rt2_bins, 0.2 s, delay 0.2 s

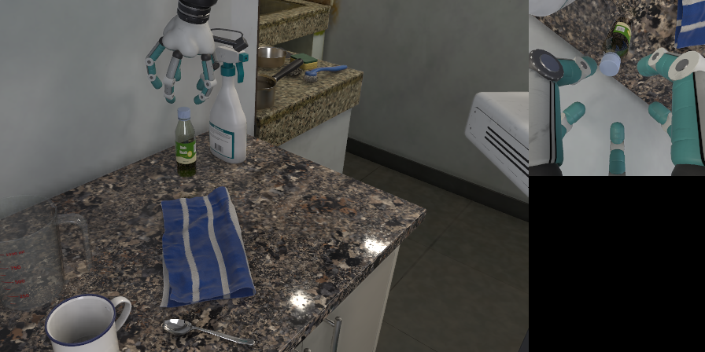R 442 682 217, 16 19 -97, -53 85 8, 75, tips 0 -45 147, 43 -14 147, 27 37 147, -27 37 146, -44 -14 146. Camera -525 635 583, 85 -12 -51, -11 -99 4

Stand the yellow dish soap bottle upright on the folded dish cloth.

0 137 127 110 128 128 128 134 128 128 128 128 128 128 128 128 128 128 128 128 128 128 128
